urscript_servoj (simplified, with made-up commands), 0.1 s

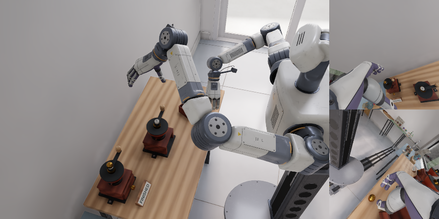R joints -28 73 3 116 102 -62 -79, 314 -334 95, 0 0 -100, 2 100 0, 35, tips 15 21 125, 24 72 125, 6 72 125, -10 40 66, -22 39 60. L joints 111 5 -74 69 70 -98 60, 607 -48 546, 0 0 -100, -100 0 0, 96, tips 15 12 123, 21 -106 124, 4 -106 125, -13 -107 122, -28 -104 102. Torso joints 780. Base. Camera 444 772 1333, 9 -65 -76, -100 -7 -6
right: servoj([-0.4846, 1.2813, 0.0460, 2.0225, 1.7858, -1.0765, -1.3703])
right: rq_move(161)
right: set_thumb([0.015, 0.021, 0.125])
right: set_index([0.024, 0.072, 0.125])
right: set_middle([0.006, 0.072, 0.125])
right: set_ring([-0.010, 0.040, 0.066])
right: set_little([-0.022, 0.039, 0.060])
left: servoj([1.9374, 0.0827, -1.2849, 1.1970, 1.2142, -1.7028, 1.0507])
left: rq_move(0)
left: set_thumb([0.015, 0.012, 0.123])
left: set_index([0.021, -0.106, 0.124])
left: set_middle([0.004, -0.106, 0.125])
left: set_ring([-0.013, -0.107, 0.122])
left: set_little([-0.028, -0.104, 0.102])
set_torso([0.780])
set_base([0.000, 0.000, 0.0000])

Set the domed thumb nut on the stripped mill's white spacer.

right: servoj([-0.3733, 1.2114, -0.1074, 1.9474, 1.7279, -1.0776, -1.4345])
right: set_thumb([0.015, 0.022, 0.125])
right: set_little([-0.021, 0.039, 0.059])
left: servoj([1.9378, 0.0841, -1.2845, 1.2004, 1.2144, -1.7041, 1.0525])
set_base([0.000, 0.000, -0.0003])
